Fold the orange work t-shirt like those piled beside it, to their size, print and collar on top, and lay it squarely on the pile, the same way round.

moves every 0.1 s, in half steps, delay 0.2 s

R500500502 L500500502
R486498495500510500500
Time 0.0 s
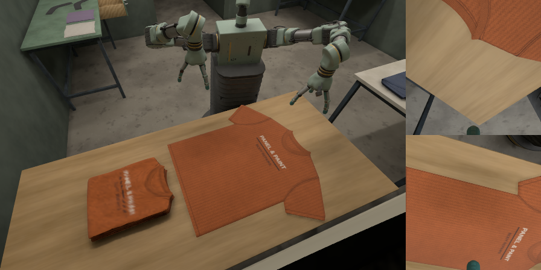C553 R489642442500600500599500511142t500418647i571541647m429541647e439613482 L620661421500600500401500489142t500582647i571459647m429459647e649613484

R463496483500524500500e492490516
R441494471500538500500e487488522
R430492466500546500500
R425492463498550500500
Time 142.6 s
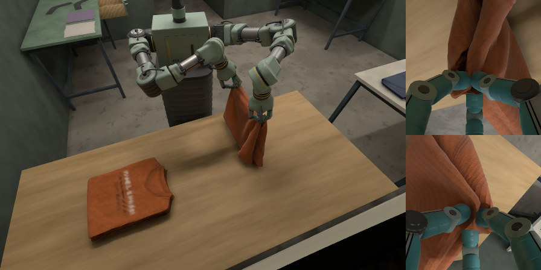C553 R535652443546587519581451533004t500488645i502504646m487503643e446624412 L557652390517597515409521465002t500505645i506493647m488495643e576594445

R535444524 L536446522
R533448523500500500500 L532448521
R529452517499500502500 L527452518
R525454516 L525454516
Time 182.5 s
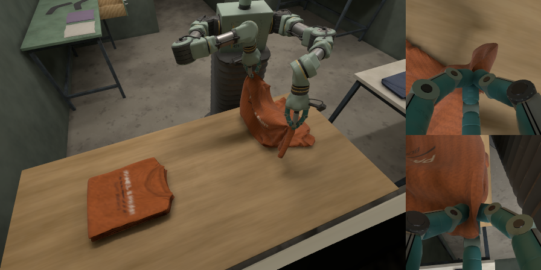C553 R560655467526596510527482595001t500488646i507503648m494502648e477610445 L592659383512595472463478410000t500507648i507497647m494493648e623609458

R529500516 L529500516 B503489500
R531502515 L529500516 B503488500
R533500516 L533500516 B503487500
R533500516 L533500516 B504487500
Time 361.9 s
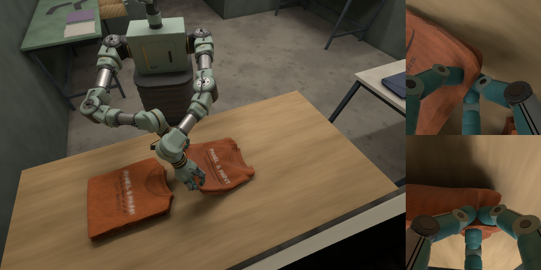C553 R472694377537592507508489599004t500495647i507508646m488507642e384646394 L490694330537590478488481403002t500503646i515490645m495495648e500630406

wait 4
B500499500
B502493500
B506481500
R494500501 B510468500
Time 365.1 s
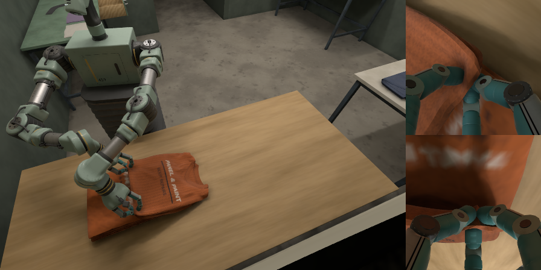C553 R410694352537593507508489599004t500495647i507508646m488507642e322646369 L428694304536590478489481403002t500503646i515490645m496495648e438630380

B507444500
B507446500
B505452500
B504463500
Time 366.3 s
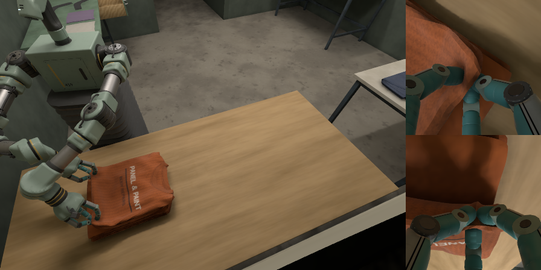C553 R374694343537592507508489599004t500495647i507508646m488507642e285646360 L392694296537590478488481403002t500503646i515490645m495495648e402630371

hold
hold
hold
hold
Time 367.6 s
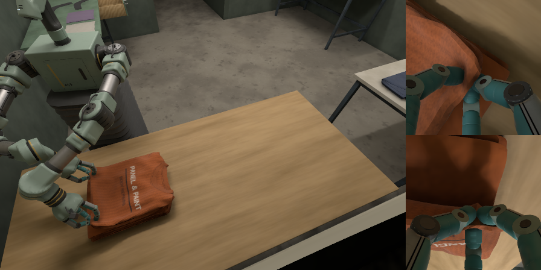C553 R373694342538592507508489599004t500495647i507508646m488507642e285646360 L391694295537590478488481403002t500503646i515490645m495495648e400631371

R479524489503502495500 L477524489498502499500
R479526491501502496500 L480526493
R482528492501500496500 L482528494
R484530496501500496500 L484528496
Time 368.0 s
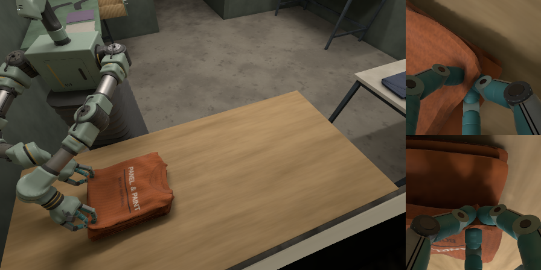C553 R370697340540592507510488599004t500495647i507508646m488507642e281648361 L388697293537590477487480403002t500503646i515490645m496495648e393634371

R487530497501500496500 L485530500
R487528499501500496500 L490528500
R490526500501500496500 L495524503e424528517
L497516505e436520516
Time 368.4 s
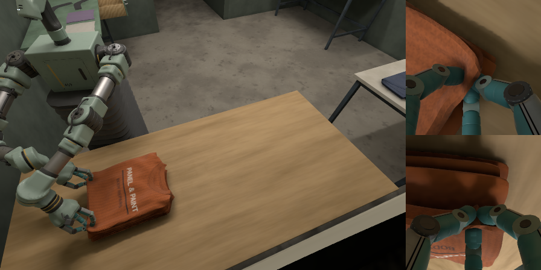C553 R368702339542591508510487599004t500495647i507508646m488507642e279652362 L385702292537590476487480403002t500503646i515490645m496495648e385638372

R498510500 Le457512511
hold
hold
hold
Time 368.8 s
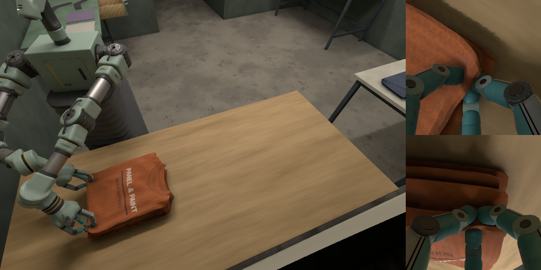C553 R366705339544590508509486599004t500495647i507508646m488507642e277654363 L384705292538589476486480403002t500503646i515490645m496495648e375641374

hold
Ri468477469m525485481 Lt500472479i468519475m535523464
Rt500519486i477483480m518489488 Lt500483486i476515483m525517476
Rt500497496i497494494m503498499 Lt500506497i493505495m502504492
Rt500482500i513504500m491505504 Lt500517500i505498501m484494499
Rt500480500i516506500m490507504 Lt500521501i507495502m481490500
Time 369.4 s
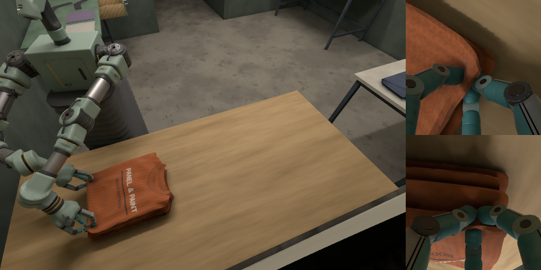C553 R366705339544590508509486599004t500494647i507508646m488507642e277654363 L384705292538589476486480403002t500503646i515491645m496495648e375641375

Rt500481501i517509502m489508504 Lt500521501i508494502m481488501
Rt500493500i509505501m491506502 Lt500512501i507495502m489493501
Ri507503502m497502501 L501502506t500503500i504497501m492495501
Rt500502500i504502502m501500500 L501502504t500498500i500500501m494496502
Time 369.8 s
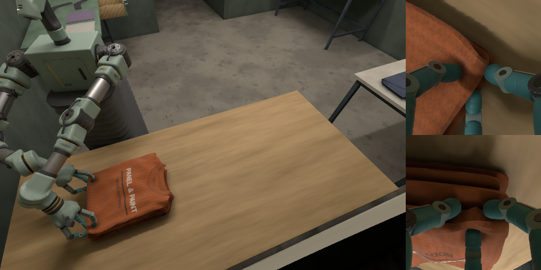C553 R366705338544590508509486599032t500475646i519511645m479512646e277654363 L384705292538589476486479403030t500524646i521488646m482490645e375641375

R498500500m502499500 L498500500499502502500t500497500i498501500e533496492
R496498499m502499500 L496498501497502503500m495497502e564490484
R493496498 L496496501495502505500m495498502
R491494498i502500501 L494494501495502505500m495499502
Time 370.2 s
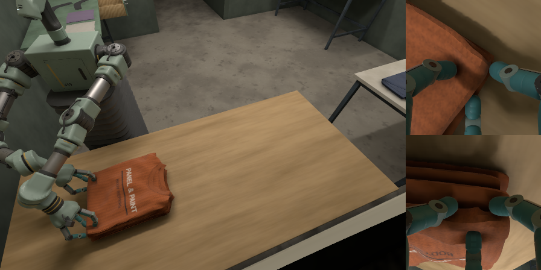C553 R366705339544590508509486599038t500474646i523514646m477514647e277654363 L384705292537589476486479403038t500527646i524486647m477486645e375641374

R491492498i499499500 L492492502495502505500m496500502
R489490499i498499500 L492490502495502505500m500501501
R489488499i497499499 L490486502495502503500m503502500
R489482499 L490482502495502503500m504502499
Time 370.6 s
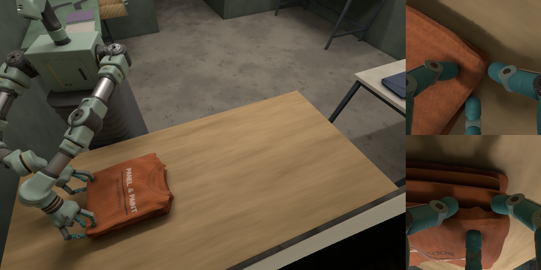C553 R365704338543590508509486599038t500474646i525514647m478513647e276654363 L383704291535590473486477404039t500526646i523487647m473485647e386639372

R487474499501500504500 L488474503495502505500
R485462500500500508500 L486464503495502505500
R486450501499502513500 L485450506498504509500
R487440505496502517500 L484440510500504510500
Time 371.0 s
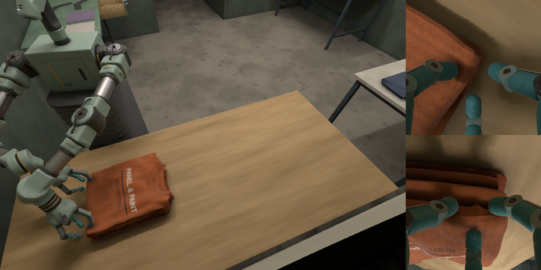C553 R363702337543590508509486599036t500474646i522513647m478513647e275652363 L381702291533590470485474405037t500526646i523487647m477487647e390637371

R487428507494502524500 L485428514503506514500
R488420509493502529500 L484420518506506515500
R490420511493502531500 L485418522506506515500
R490424511495502528500 L485424524508504515500
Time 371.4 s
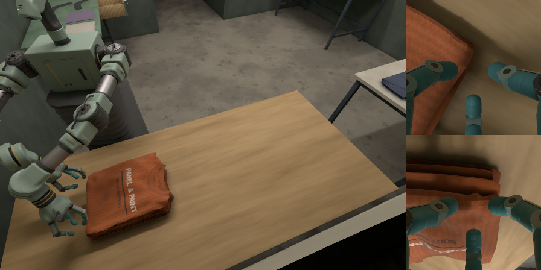C553 R361693337536593507511488599036t500474646i522513647m478513647e275644360 L378693291528591469484473405036t500526646i523487647m477487647e396631371

R492436510497500521500 L489436521507504513500
R494450510498500517500 L490450517505502511500
R496470507 L495468512
R499484504
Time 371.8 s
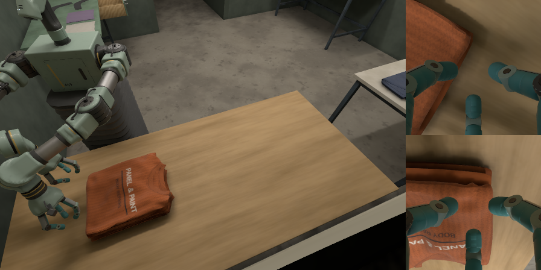C553 R359681339522598503514494599036t500474646i522513647m478513647e280630358 L376681294520594472484475405036t500526646i523487647m477487647e401622371

hold
L500498502500500502500
hold
hold
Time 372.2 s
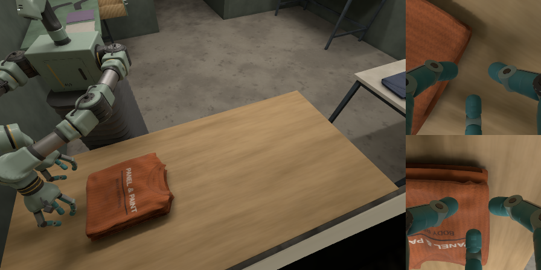C553 R358677339517598503514495599036t500474646i522513647m478513647e282625358 L375677296517595473484475404036t500526646i523487647m477487647e403620371

R498494509500506502500t500496500i504502500m496502500 L511492510500496502500t500504500i504498499m497498500
R498486517503514503500t500487500i511506500m489506500 L521482517500492502500t500513500i511494499m490494500
R498480523503520503500t500479500i518510500m482510500 L531470525501486504500t500521500i518490500m483490500
R499476527503524503500t500475500i523513500m477513500 L539464531503484503500t500525500i522487500m478487500
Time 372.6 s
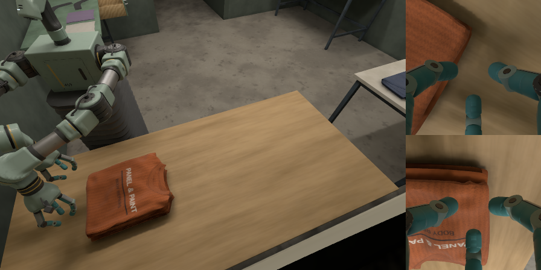C553 R358677339517599503514494599037t500473646i523513646m477513647e282625358 L375677296516595473485476404037t500526647i523487647m477487646e403620371

R497472530503526505500t500474500i524514500m475514500 L544460534503482505500t500526500i524486500m476486500
R496470532503528505500t500474500i525514500m475514499 L549458537503480505500t500525500i525486500m475485500
R496468534504530507500t500472500i525514500m475514499 L553454538503478505500t500528500i525486500m475486500
R497468538506532507500t500483500i518510499m482510499 L556454542503476505500i518490499m482489499
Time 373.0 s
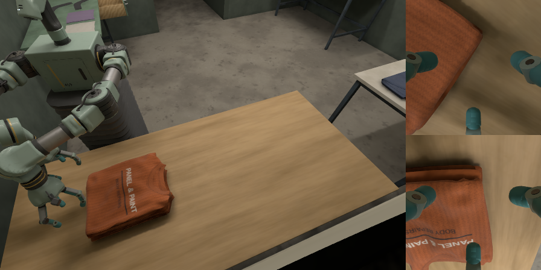C553 R358673343515599503526493596090t500446647i545526647m455526648e281623358 L381672300516596475493476403089t500554647i545474647m455474647e411616372

R499468537506532507500t500492500i510506499 L559454545503474505500i510494499e564476523
R499468537506534507500t500495499 L564454548504474507500t500504499
R499470537504534507500t500497500 L568456549501472506500t500501500
R499472537504534507500 L572458550501472506500m499500500
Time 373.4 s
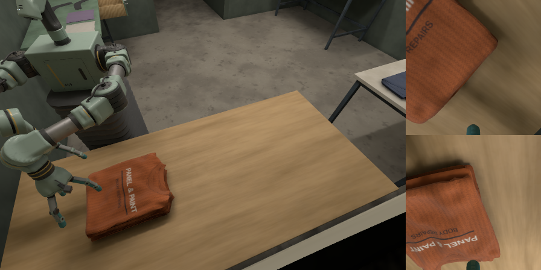C553 R357668348512599503542492590142t500421647i570540647m429540647e282620358 L389665306516596479506478403142t500581647i570460647m430459647e420611375

R501474535504534507500 L573464552503472505500
R502476532503532505500t500501500 L575468553503472505500
R504478532503532505500 L578474555503470505500
R503482530503532505500 L582476554503470505500
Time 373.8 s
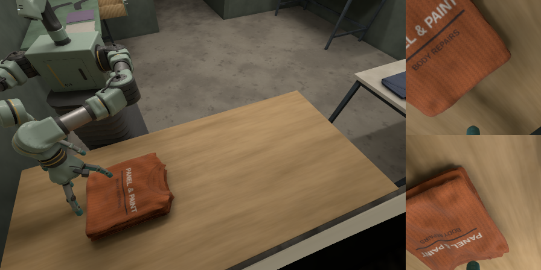C553 R357664354509600503558492581142t500417647i571541647m429541646e283617358 L400658313516597482521479405142t500582647i571459646m429459646e432607380

R503482530502532508500 L582478556503470505500
R503484530502532508500 L584478555503470503500
R503484530501530506500 L584480555503470503500
R503484528501530506500 L584480555503472503500
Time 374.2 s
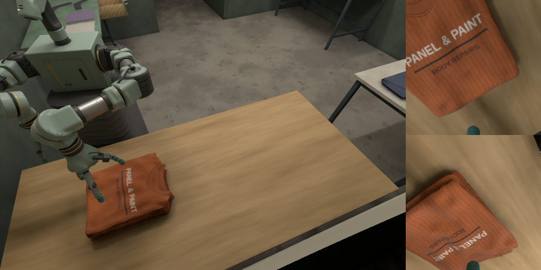C553 R358660358506600503572493569142t500418647i571541647m429541646e285615359 L413654321515598486537481409142t500582647i571459646m429459646e443605387

R505484528501528506500 L584484555503472503500
R504486526501528506500 L584484555502472501500
R506488523501526506500 L582486554502472501500
R504490524501524506500 L581488552502474501500
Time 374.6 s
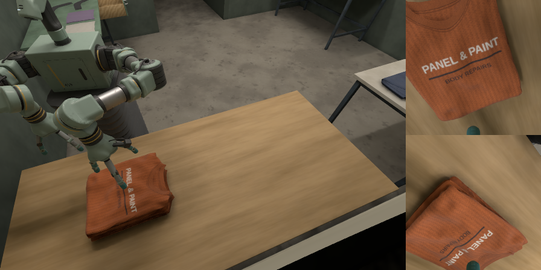C553 R358658362503600503583495556142t500418647i571541647m429541646e288614359 L426651330515598489551483415142t500582647i571459646m429459646e454603395

R505492521501522506500 L577488551502476501500
R505492519501520504500 L576490549502476501500
R506494517501520504500 L572492548502478500500
R506494515501518504500e516504500 L569494545502478500500
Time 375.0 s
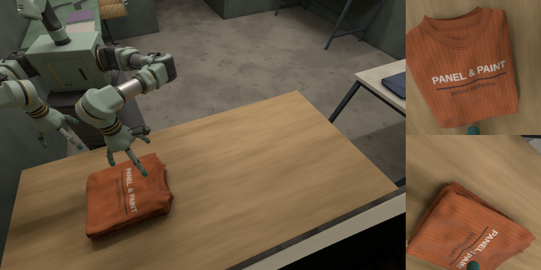C553 R359656366501600504590498544142t500418647i571541647m429541646e291613359 L439648338515599493563485424142t500582647i571459646m429459646e462602404

R506496515501516504500 L564496542502480500500
R505498513501514504500 L561498538500482500500
R504500509500514502500 L556498533500484500500
R504500509500510502500 L547498530500486500500
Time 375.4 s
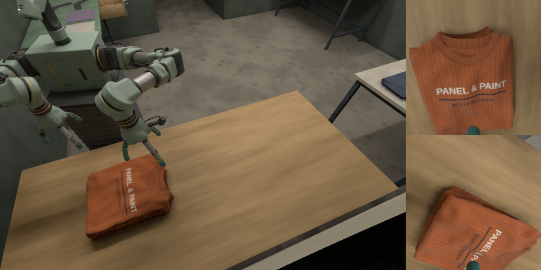C553 R361655368499600504594499535142t500418647i571541647m429541646e293613359 L450647345516599496571486432142t500582647i571459646m429459646e468602411

L530500521
R499502504500504500500 L516500515
hold
hold
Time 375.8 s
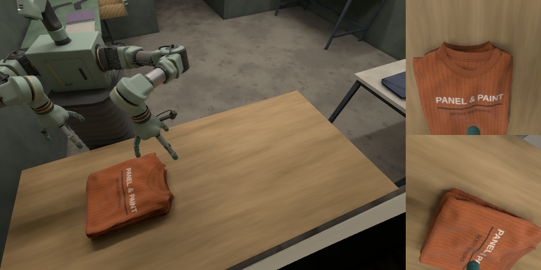C553 R362654369498600505596501529142t500418647i571541647m429541646e295613359 L459647349516599497577486437142t500582647i571459646m429459646e472603416

hold
R499500502
hold
hold
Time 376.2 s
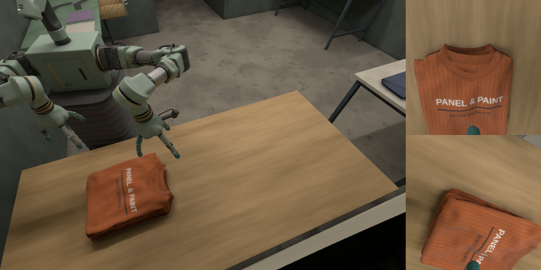C553 R362655369498600505596500528142t500418647i571541647m429541646e295613359 L459647350516599497577486438142t500582647i571459646m429459646e472603417

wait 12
L499500502500498500500
hold
hold
hold
hold
hold
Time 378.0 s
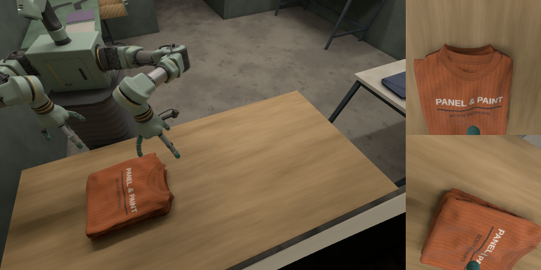C553 R362655369498600505596500528142t500418647i571541647m429541646e295613359 L459647350516599497578486439142t500582647i571459646m429459646e472603417

hold
hold
hold
hold
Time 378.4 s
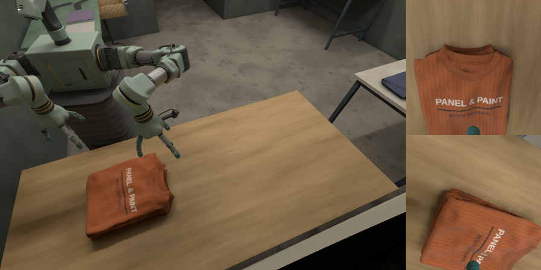C553 R362655369498600505596500528142t500418647i571541647m429541646e295613359 L460647350516599497578486439142t500582647i571459646m429459646e472603417

hold
hold
hold
hold
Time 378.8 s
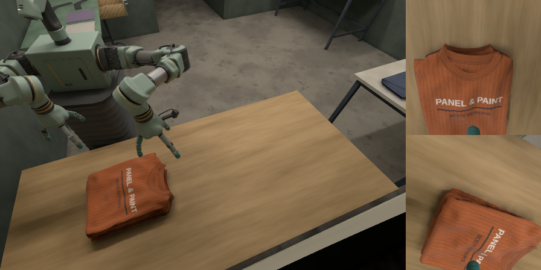C553 R362655369498600505596500528142t500418647i571541647m429541646e295613359 L459647350516599497578486439142t500582647i571459646m429459646e472603417

done
